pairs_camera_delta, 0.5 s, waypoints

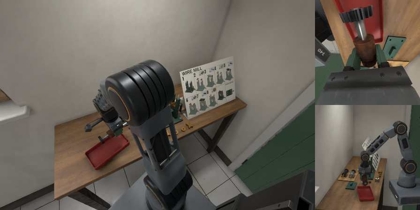R -206 123 676, 0 69 72, -68 -52 51, 40. Base. Head -45 46. Camera 1443, 0 -70 -72

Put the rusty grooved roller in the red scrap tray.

position x=-38 y=+42 z=-8 rotation rx=-0.7 ry=-0.3 rz=-0.2 grip=-39 | base forward=+0 left=+0 turn_left=+0.0
